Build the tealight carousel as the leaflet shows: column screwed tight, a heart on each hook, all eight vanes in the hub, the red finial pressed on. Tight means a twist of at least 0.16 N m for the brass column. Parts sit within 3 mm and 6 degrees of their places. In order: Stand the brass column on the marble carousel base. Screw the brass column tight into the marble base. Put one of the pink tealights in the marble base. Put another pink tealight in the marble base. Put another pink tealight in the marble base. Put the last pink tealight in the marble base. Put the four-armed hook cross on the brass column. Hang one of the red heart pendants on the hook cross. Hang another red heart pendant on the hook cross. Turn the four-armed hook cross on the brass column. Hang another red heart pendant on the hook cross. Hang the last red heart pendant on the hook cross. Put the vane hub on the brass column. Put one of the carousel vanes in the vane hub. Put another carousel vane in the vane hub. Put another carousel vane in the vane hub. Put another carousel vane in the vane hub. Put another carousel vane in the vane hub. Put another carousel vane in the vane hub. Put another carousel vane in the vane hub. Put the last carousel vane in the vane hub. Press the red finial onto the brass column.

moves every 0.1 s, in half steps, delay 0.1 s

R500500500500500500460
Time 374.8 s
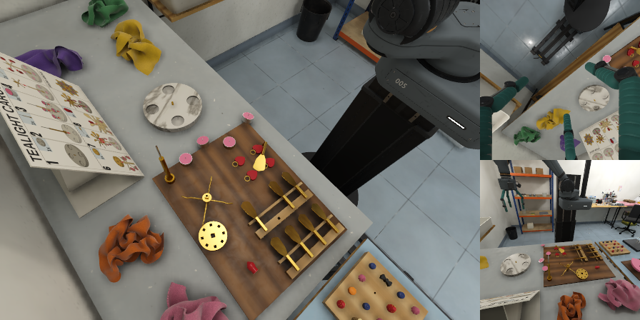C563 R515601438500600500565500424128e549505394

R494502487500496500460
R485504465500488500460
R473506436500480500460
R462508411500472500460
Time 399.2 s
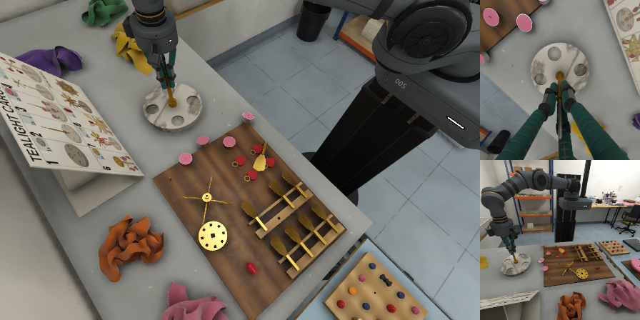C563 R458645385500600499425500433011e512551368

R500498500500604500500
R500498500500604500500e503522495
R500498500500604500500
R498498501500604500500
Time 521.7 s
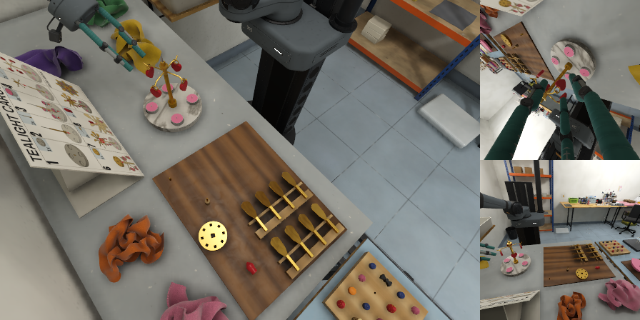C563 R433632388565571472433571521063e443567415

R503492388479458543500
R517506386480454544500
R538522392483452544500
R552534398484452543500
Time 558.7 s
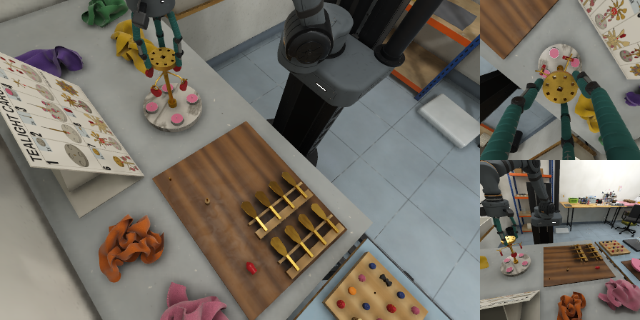C563 R459621385499600500424499435073e517532383

R508504503
hold
R507504502
R506504500
R503504500
R502506499
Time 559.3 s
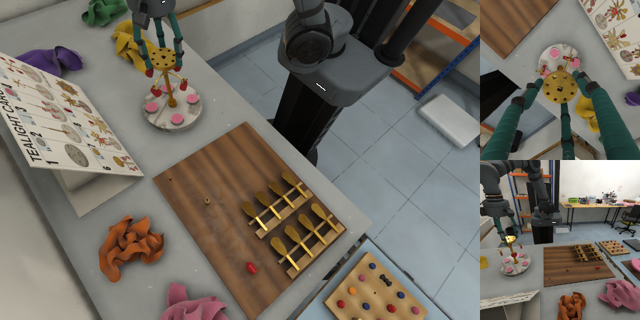C563 R459621385499600500424499435073e518531383

R502504499
R499504498
R500504497
R503504497
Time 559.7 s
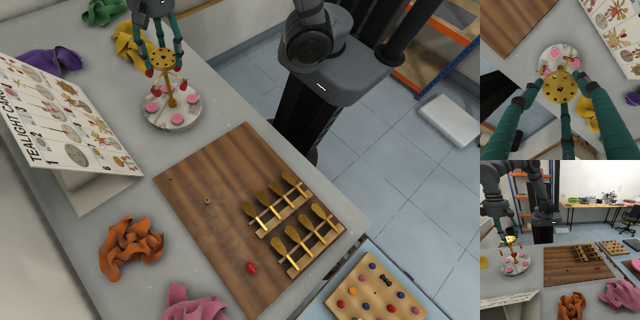C563 R459621385499600500424499435073e517532383

hold
R503504495
R502504493
R501504492
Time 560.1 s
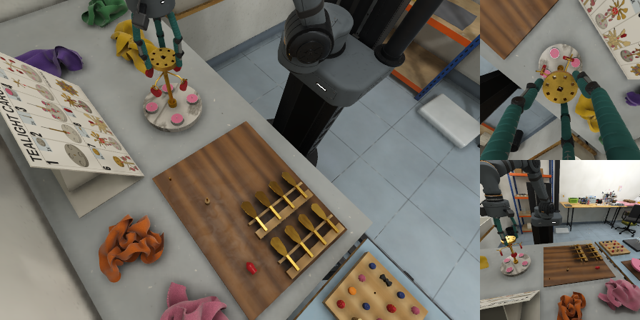C563 R459621385499600500424499435073e517532383

R502504490
R502504490
R502506490
R502504490
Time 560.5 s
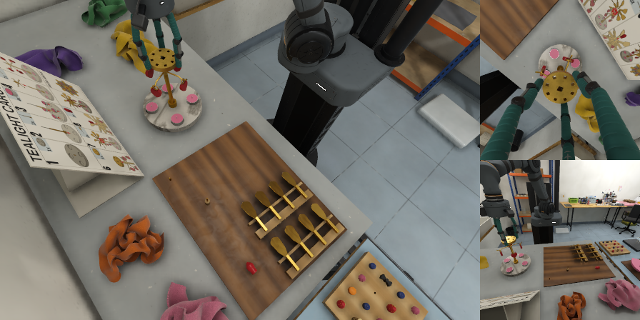C563 R458621384499600500424499435073e517532382

R501504492
R501504492
R499504490
R498504491
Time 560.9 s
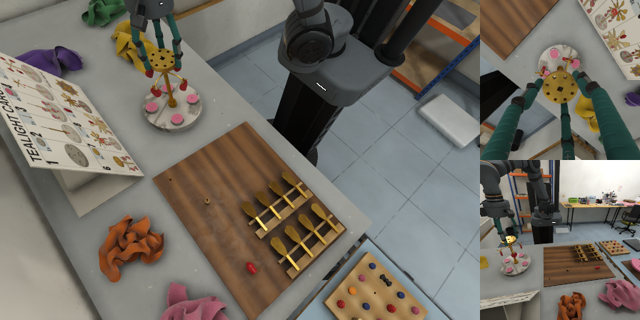C563 R458621384499600501424500435073e517532382

R496504490
R495506491
R493504492
R493504495
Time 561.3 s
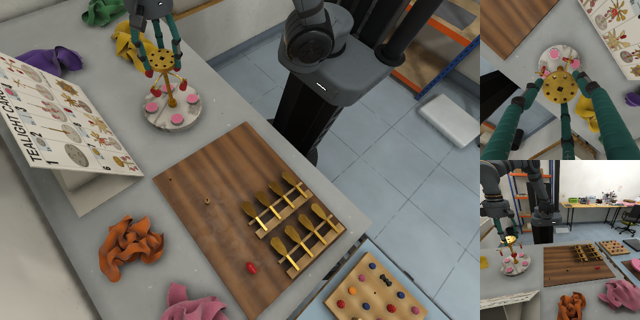C563 R458621384500600501424500436073e516532382

R495504497
R497504497
R497504497
hold
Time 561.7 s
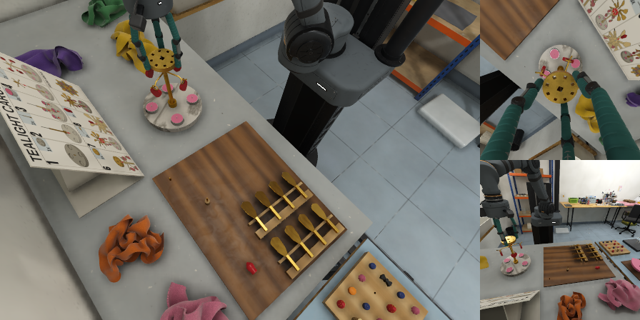C563 R458621384500600500424500436073e516532382

hold
R497506497
R497508497499498498500
R497512497
R497516497
R497500497500500500500
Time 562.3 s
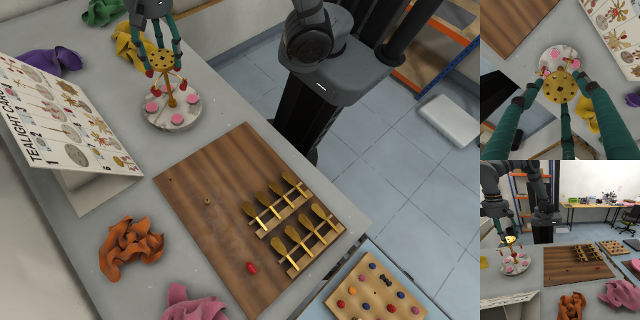C563 R458621384500600500424500435073e515532382

hold
hold
hold
hold
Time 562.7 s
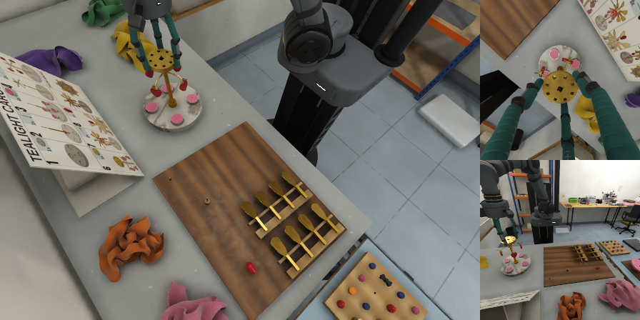C563 R458621384500600500424500435073e515532382

hold
hold
R500498503
R500496506
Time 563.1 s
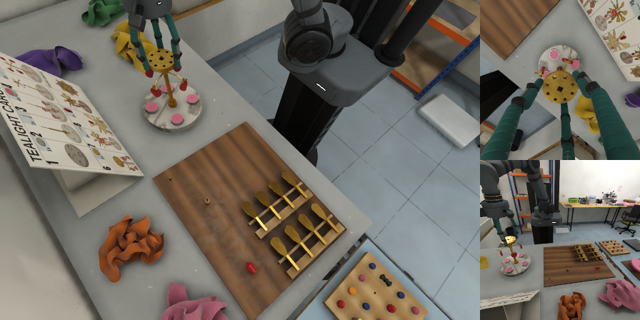C563 R458621384500600500424500435073e515532383

R500498506
hold
hold
hold
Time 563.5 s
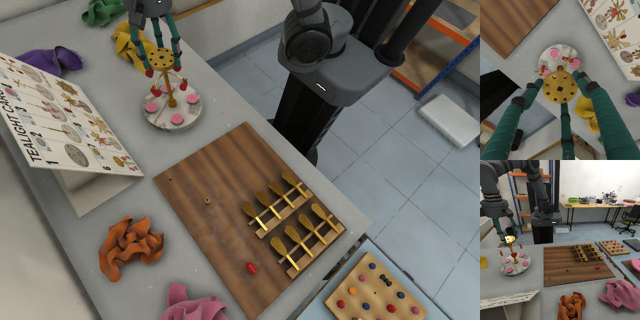C563 R458621385500600500424500435073e516532383

R498498501
hold
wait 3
R500502500
R500506500
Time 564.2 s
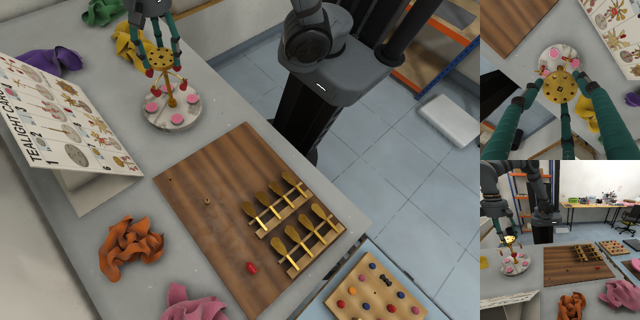C563 R457621385500600500424500435073e515532383

R500508500
R500500500
hold
hold
